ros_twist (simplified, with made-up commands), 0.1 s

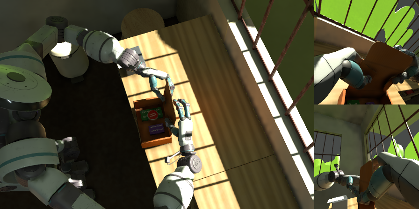R 664 -58 1001, -19 92 -35, 51 39 76, 91, tips 23 3 154, 30 113 155, 6 117 154. L 659 50 939, 3 -86 -51, -100 -2 -1, 3, tips 25 -48 151, 30 -72 154, 6 -72 153. Base. Camera 462 -679 2644, 8 38 -92, 96 -28 -3

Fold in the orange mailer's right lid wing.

right_twist: {linear: {x: 0.005, y: 0.002, z: -0.001}, angular: {x: 0.02, y: -0.04, z: -0.02}}
right_gripper: {position: 0.081}
right_thumb: {thumb_x: 0.002, thumb_y: 0.027, thumb_z: -0.001}
right_index: {index_x: 0.000, index_y: -0.023, index_z: 0.000}
right_middle: {middle_x: 0.000, middle_y: -0.026, middle_z: 0.001}
left_twist: {linear: {x: 0.000, y: 0.000, z: 0.000}, angular: {x: 0.00, y: 0.00, z: 0.00}}
left_gripper: {position: 0.000}
left_thumb: {thumb_x: 0.000, thumb_y: 0.000, thumb_z: 0.000}
left_index: {index_x: 0.000, index_y: 0.000, index_z: 0.000}
left_middle: {middle_x: 0.000, middle_y: 0.000, middle_z: 0.000}
cmd_vel: {linear: {x: 0.000, y: 0.000}, angular: {z: 0.00}}
